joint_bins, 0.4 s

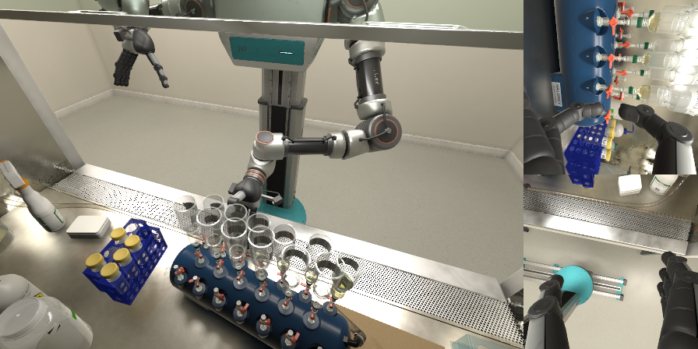R joints -18 78 32 143 -98 89 -59, 348 -350 341, 36 8 -93, 27 -96 2, 126, tips 0 -75 145, 23 74 147, 0 74 147, -23 74 147. L joints 32 25 -66 102 143 66 80, 643 97 129, 98 1 -20, 20 -4 98, 18, tips 0 19 129, 23 -103 129, 0 -17 131, -23 -102 129. Torso joints 800. Base. Camera 949 293 592, -72 -27 -63, -35 94 0

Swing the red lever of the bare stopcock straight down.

127 126 129 127 128 129 126 255 128 128 128 128 128 128 128 128 128 128 128 128 128 123 128 125 127 129 126 36 128 128 128 128 128 128 128 128 128 128 128 128 128 128 128 128
